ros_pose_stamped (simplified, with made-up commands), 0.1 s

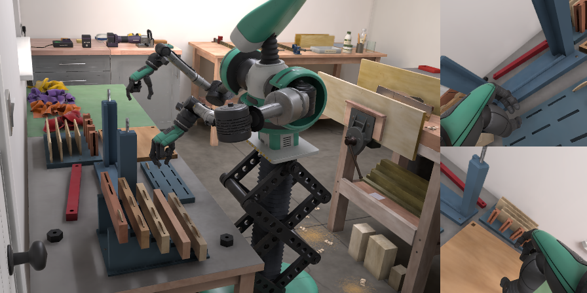R 413 -438 219, -1 1 -100, 100 2 -1, 44, tips 15 7 121, 15 88 122, 6 43 74, -10 41 66, -21 39 59. L 424 1 111, 1 1 -100, -100 -6 -1, 12, tips 15 -33 124, 23 -61 125, 6 -61 125, -10 -40 66, -22 -40 59. Base. Camera 794 1398 737, -36 -86 -36, -93 36 6
right_pose: {position: {x: 0.4125, y: -0.4384, z: 0.2192}, orientation: {x: -0.699, y: -0.715, z: 0.000, w: 0.007}}
right_gripper: {position: 0.0438}
right_thumb: {thumb_x: 0.0152, thumb_y: 0.0066, thumb_z: 0.1212}
right_index: {index_x: 0.0147, index_y: 0.0876, index_z: 0.1220}
right_middle: {middle_x: 0.0062, middle_y: 0.0433, middle_z: 0.0739}
right_ring: {ring_x: -0.0098, ring_y: 0.0407, ring_z: 0.0657}
right_little: {little_x: -0.0213, little_y: 0.0387, little_z: 0.0591}
left_pose: {position: {x: 0.4239, y: 0.0005, z: 0.1115}, orientation: {x: -0.729, y: 0.685, z: -0.002, w: 0.007}}
left_gripper: {position: 0.0122}
left_thumb: {thumb_x: 0.0151, thumb_y: -0.0335, thumb_z: 0.1242}
left_index: {index_x: 0.0234, index_y: -0.0608, index_z: 0.1254}
left_middle: {middle_x: 0.0058, middle_y: -0.0606, middle_z: 0.1252}
left_ring: {ring_x: -0.0096, ring_y: -0.0398, ring_z: 0.0663}
left_little: {little_x: -0.0216, little_y: -0.0396, little_z: 0.0593}
base: {forward: 0.0000, left: 0.0000, turn_left: 0.000}

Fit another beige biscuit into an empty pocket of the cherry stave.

right_pose: {position: {x: 0.4122, y: -0.4386, z: 0.2192}, orientation: {x: -0.699, y: -0.715, z: -0.001, w: 0.007}}
right_gripper: {position: 0.0435}
right_thumb: {thumb_x: 0.0155, thumb_y: 0.0068, thumb_z: 0.1212}
right_index: {index_x: 0.0147, index_y: 0.0877, index_z: 0.1220}
right_middle: {middle_x: 0.0062, middle_y: 0.0433, middle_z: 0.0740}
right_ring: {ring_x: -0.0099, ring_y: 0.0407, ring_z: 0.0652}
right_little: {little_x: -0.0210, little_y: 0.0388, little_z: 0.0585}
left_pose: {position: {x: 0.4132, y: -0.0566, z: 0.0945}, orientation: {x: -0.722, y: 0.691, z: -0.001, w: 0.002}}
left_gripper: {position: 0.0120}
left_thumb: {thumb_x: 0.0143, thumb_y: -0.0332, thumb_z: 0.1242}
left_index: {index_x: 0.0233, index_y: -0.0609, index_z: 0.1254}
left_middle: {middle_x: 0.0058, middle_y: -0.0607, middle_z: 0.1252}
left_ring: {ring_x: -0.0096, ring_y: -0.0398, ring_z: 0.0664}
left_little: {little_x: -0.0213, little_y: -0.0397, little_z: 0.0588}
base: {forward: 0.0000, left: -0.0001, turn_left: 0.000}
